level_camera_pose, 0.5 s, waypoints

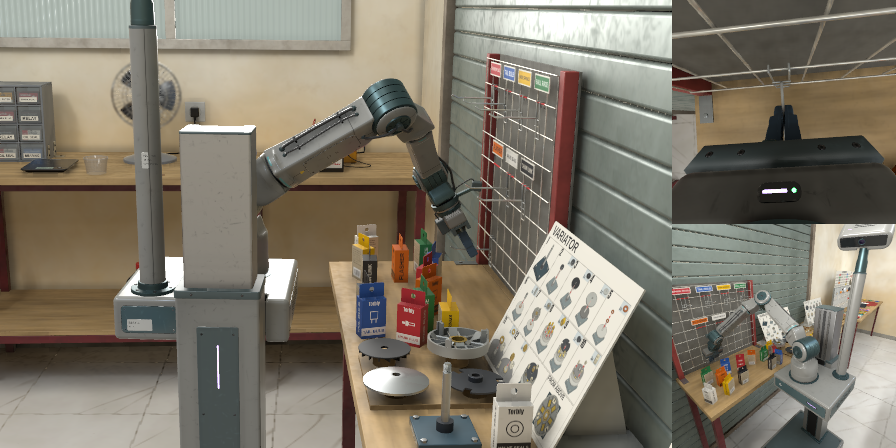R 345 590 2098, 50 87 4, 6 1 -100, 3. Base. Camera 674, 0 24 97, 100 -1 0
R586648775550587504506501400003 B500500500

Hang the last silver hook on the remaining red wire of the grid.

R579615774547588503506500400000
